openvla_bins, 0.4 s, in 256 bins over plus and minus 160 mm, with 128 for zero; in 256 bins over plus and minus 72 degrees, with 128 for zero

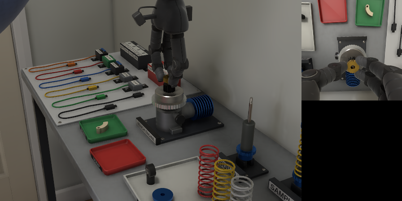R 43 -59 982, 1 89 45, -37 -41 83, 14, tips 0 -20 176, 15 17 178, -15 16 177. Camera 529, -1 -90 -45

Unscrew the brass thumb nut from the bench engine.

129 128 130 127 57 92 0 128 128 128 128 128 128 128 128 128
